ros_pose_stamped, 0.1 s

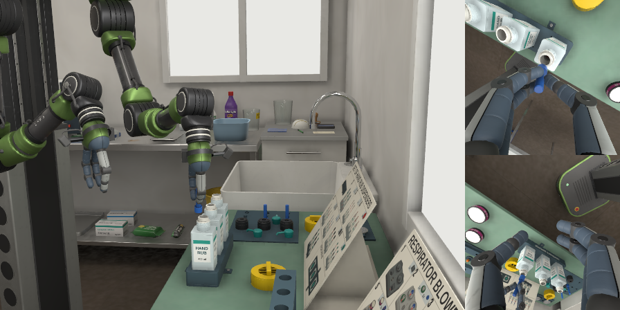R 391 -196 283, 0 0 -100, -91 42 0, 41, tips 0 -30 145, 12 29 147, -12 28 146. L 578 -44 235, -18 20 -96, 64 -71 -27, 0, tips 0 10 146, 12 -7 147, -12 -8 147. Base. Camera 1266 -1051 592, -49 85 -20, 87 50 -2
right_pose: {position: {x: 0.3911, y: -0.1960, z: 0.2825}, orientation: {x: -0.538, y: 0.843, z: 0.001, w: 0.001}}
right_gripper: {position: 0.0415}
right_thumb: {thumb_x: 0.0000, thumb_y: -0.0300, thumb_z: 0.1454}
right_index: {index_x: 0.0115, index_y: 0.0288, index_z: 0.1467}
right_middle: {middle_x: -0.0115, middle_y: 0.0284, middle_z: 0.1461}
left_pose: {position: {x: 0.5783, y: -0.0436, z: 0.2348}, orientation: {x: -0.925, y: -0.355, z: 0.050, w: 0.129}}
left_gripper: {position: 0.0001}
left_thumb: {thumb_x: 0.0000, thumb_y: 0.0097, thumb_z: 0.1457}
left_index: {index_x: 0.0115, index_y: -0.0071, index_z: 0.1471}
left_middle: {middle_x: -0.0115, middle_y: -0.0079, middle_z: 0.1469}
base: {forward: 0.0000, left: 0.0000, turn_left: 0.000}

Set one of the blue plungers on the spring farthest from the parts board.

right_pose: {position: {x: 0.3913, y: -0.1959, z: 0.2825}, orientation: {x: -0.538, y: 0.843, z: 0.000, w: 0.001}}
right_gripper: {position: 0.0413}
right_thumb: {thumb_x: 0.0000, thumb_y: -0.0297, thumb_z: 0.1453}
right_index: {index_x: 0.0115, index_y: 0.0289, index_z: 0.1467}
right_middle: {middle_x: -0.0115, middle_y: 0.0286, middle_z: 0.1460}
left_pose: {position: {x: 0.5849, y: -0.0363, z: 0.2275}, orientation: {x: -0.924, y: -0.355, z: 0.049, w: 0.135}}
left_gripper: {position: 0.0000}
left_thumb: {thumb_x: 0.0000, thumb_y: 0.0052, thumb_z: 0.1442}
left_index: {index_x: 0.0115, index_y: -0.0029, index_z: 0.1456}
left_middle: {middle_x: -0.0115, middle_y: -0.0042, middle_z: 0.1455}
base: {forward: 0.0001, left: -0.0001, turn_left: 0.000}
